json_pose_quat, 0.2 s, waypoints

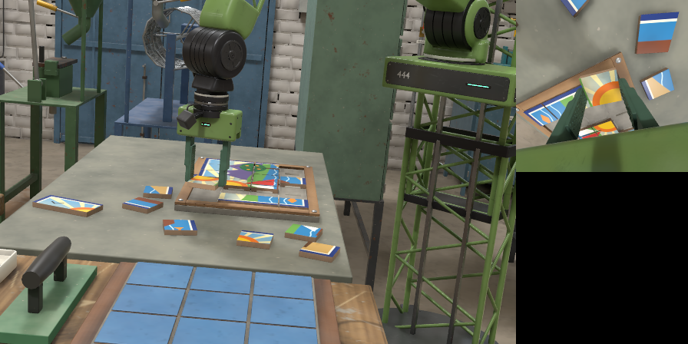R 906 -51 41, 1 0 -100, 46 -89 0, 54. Base. Camera 1869 878 391, -75 -62 -24, -65 75 8
{"arm": {"position": [0.906, -0.051, 0.041], "rotation": [0.001, 0.972, 0.235, 0.002], "gripper": 0.054}, "base": [0.000, 0.000, 0.000]}

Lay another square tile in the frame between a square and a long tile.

{"arm": {"position": [0.849, -0.054, 0.036], "rotation": [0.001, 0.956, 0.294, -0.002], "gripper": 0.043}, "base": [0.000, 0.000, 0.001]}
